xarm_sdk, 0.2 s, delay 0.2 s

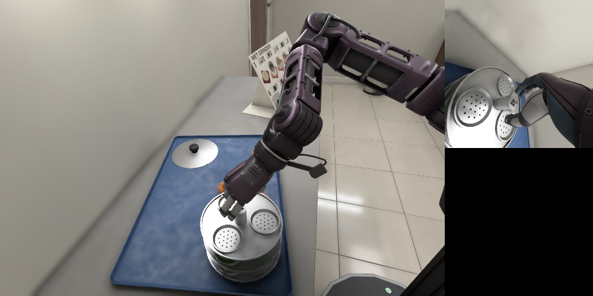R 504 -53 164, 26 -23 -94, 70 72 2, 46, tips 13 10 105, 20 69 106, 5 69 106, -8 34 55, -18 32 49. Base. Camera 486 258 555, 10 -79 -61, -99 -6 -9
arm.set_servo_cartesian([503.6, -53.0, 164.1, 178.9, 20.4, 135.6])
arm.set_gripper_position(483)
arm.move_thumb(12.7, 10.3, 104.9)
arm.move_index(20.0, 68.6, 105.5)
arm.move_middle(5.4, 68.8, 105.7)
arm.move_ring(-8.5, 33.6, 54.9)
arm.move_little(-18.2, 32.3, 49.2)
base.move(0.0, 0.0, 0.0)

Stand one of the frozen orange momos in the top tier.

arm.set_servo_cartesian([504.5, -96.7, 191.5, 178.9, 20.4, 136.0])
arm.set_gripper_position(596)
arm.move_thumb(12.7, 4.6, 104.8)
arm.move_index(20.0, 73.8, 105.4)
arm.move_middle(5.4, 74.1, 105.7)
arm.move_ring(-8.5, 33.6, 55.3)
arm.move_little(-17.9, 32.4, 49.1)
base.move(0.0, -0.2, 0.0)
